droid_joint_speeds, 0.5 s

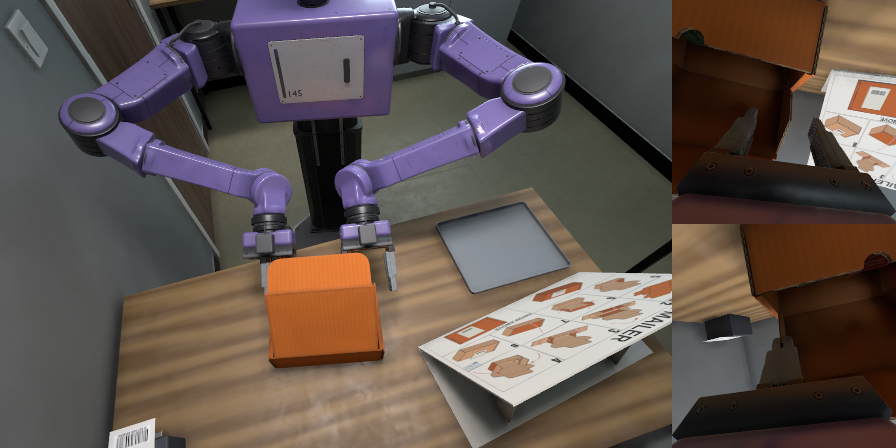R joints 92 41 66 120 -143 -87 132, 572 -109 971, 90 1 -44, 0 100 3, 2. L joints 96 31 63 118 -133 -97 144, 564 82 970, 90 6 -44, -9 100 -3, 70. Torso joints 772. Base. Camera 839 37 1579, -57 -2 -82, 3 100 -5

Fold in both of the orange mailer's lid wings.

[0.00, -0.01, 0.00, 0.00, 0.00, 0.00, 0.00, 1.00, 0.28, 0.43, -0.12, 0.37, 0.08, 0.30, -0.44, 0.25, 0.000, 0.000, 0.000, 0.000]
